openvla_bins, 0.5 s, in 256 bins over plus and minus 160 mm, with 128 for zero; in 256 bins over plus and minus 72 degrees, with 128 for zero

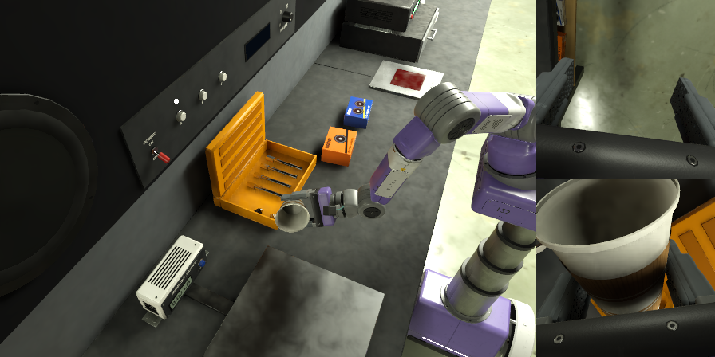R 57 89 1062, -93 14 34, -22 -95 -21, 67. L 601 98 702, 2 68 73, 89 32 -32, 94. Camera 1873, -2 -68 -73

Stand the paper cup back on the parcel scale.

159 200 66 83 124 124 175 128 128 128 128 128 128 255
